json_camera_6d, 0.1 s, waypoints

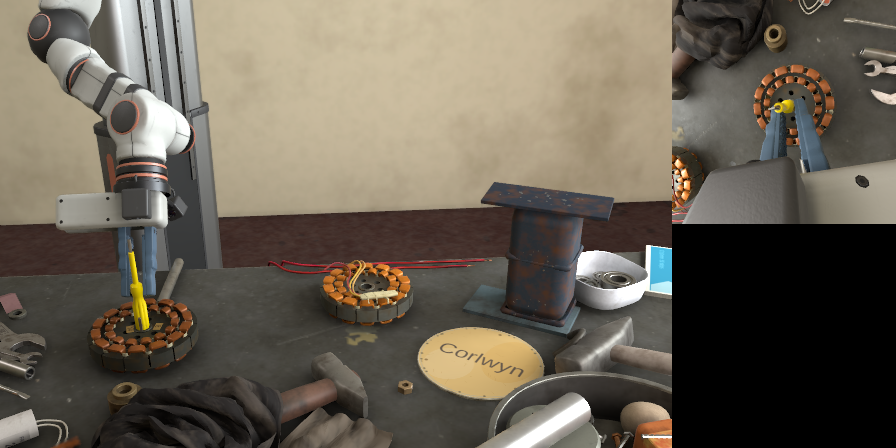R -236 77 892, 6 99 -15, -100 5 -5, 14. Camera 509, -2 -91 -40
{"arm": {"position": [-0.236, 0.077, 0.892], "rotation": [0.041, -0.151, -0.988, -0.997, 0.054, -0.049], "gripper": 0.014}}

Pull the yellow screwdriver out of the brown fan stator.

{"arm": {"position": [-0.236, 0.069, 0.890], "rotation": [0.054, -0.159, -0.986, -0.997, 0.043, -0.061], "gripper": 0.000}}
